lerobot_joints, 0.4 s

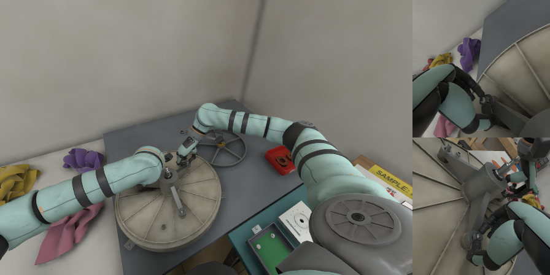R joints 57 58 -54 90 130 -79 -42, 477 -188 68, 0 0 -100, -11 99 0, 5, tips 15 25 91, 15 50 92, 5 37 62. L joints 74 18 -72 93 90 -138 168, 476 -5 68, 0 0 -100, -83 -56 0, 7, tips 14 -23 90, 15 -48 92, 6 -37 62. Torso joints 277. Base. Head -30 38. Camera 116 -44 561, 62 -39 -68, -49 -87 4
{"right_j1.pos": 56.8, "right_j2.pos": 58.0, "right_j3.pos": -54.4, "right_j4.pos": 89.8, "right_j5.pos": 130.4, "right_j6.pos": -79.4, "right_j7.pos": -41.5, "right_grip.pos": 6, "right_thumb_x.pos": 14.7, "right_thumb_y.pos": 25.2, "right_thumb_z.pos": 90.9, "right_index_x.pos": 15.1, "right_index_y.pos": 49.5, "right_index_z.pos": 92.2, "right_middle_x.pos": 5.1, "right_middle_y.pos": 36.6, "right_middle_z.pos": 62.2, "left_j1.pos": 74.3, "left_j2.pos": 18.2, "left_j3.pos": -72.0, "left_j4.pos": 92.9, "left_j5.pos": 89.8, "left_j6.pos": -138.5, "left_j7.pos": 168.2, "left_grip.pos": 9, "left_thumb_x.pos": 14.1, "left_thumb_y.pos": -23.0, "left_thumb_z.pos": 90.5, "left_index_x.pos": 15.2, "left_index_y.pos": -48.4, "left_index_z.pos": 92.3, "left_middle_x.pos": 5.7, "left_middle_y.pos": -36.9, "left_middle_z.pos": 61.9, "t1.pos": 277.4, "forward.pos": 0.0, "left.pos": 0.0, "turn_left.pos": 0.0, "pan.pos": -29.6, "tilt.pos": 38.2}

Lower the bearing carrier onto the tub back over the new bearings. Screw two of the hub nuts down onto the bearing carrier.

{"right_j1.pos": 53.5, "right_j2.pos": 67.3, "right_j3.pos": -58.0, "right_j4.pos": 109.0, "right_j5.pos": 91.2, "right_j6.pos": -53.6, "right_j7.pos": 12.0, "right_grip.pos": 0, "right_thumb_x.pos": 15.7, "right_thumb_y.pos": 33.7, "right_thumb_z.pos": 86.6, "right_index_x.pos": 16.6, "right_index_y.pos": 41.1, "right_index_z.pos": 87.0, "right_middle_x.pos": 5.2, "right_middle_y.pos": 36.6, "right_middle_z.pos": 57.5, "left_j1.pos": 68.7, "left_j2.pos": 30.1, "left_j3.pos": -69.8, "left_j4.pos": 104.9, "left_j5.pos": 63.8, "left_j6.pos": -100.3, "left_j7.pos": 109.1, "left_grip.pos": 0, "left_thumb_x.pos": 15.1, "left_thumb_y.pos": -32.4, "left_thumb_z.pos": 87.2, "left_index_x.pos": 17.2, "left_index_y.pos": -39.9, "left_index_z.pos": 87.3, "left_middle_x.pos": 5.7, "left_middle_y.pos": -36.9, "left_middle_z.pos": 59.4, "t1.pos": 277.5, "forward.pos": 0.0, "left.pos": 0.1, "turn_left.pos": 0.0, "pan.pos": -29.7, "tilt.pos": 38.1}
